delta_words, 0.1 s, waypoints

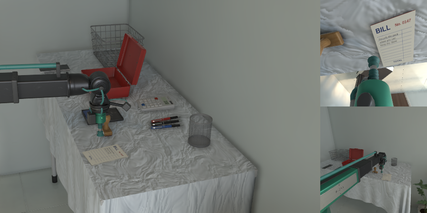R -175 766 1380, 0 100 0, 41 0 -91, 40. Camera 815, 2 43 90, 100 -4 0

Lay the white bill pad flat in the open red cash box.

R right 2 near 2
